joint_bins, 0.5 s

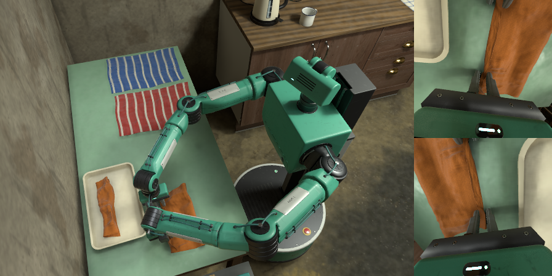R joints 88 -3 -91 48 97 -93 -37, 684 74 825, -17 2 -98, 98 -3 -17, 16. L joints 103 28 -118 71 117 -81 -56, 687 216 826, -18 -4 -98, -98 2 18, 16. Torso joints 497. Base. Camera 721 729 2139, -20 -56 -80, -95 31 2

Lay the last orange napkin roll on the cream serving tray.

135 138 130 153 123 131 143 76 140 137 126 146 124 134 136 73 129 128 128 128
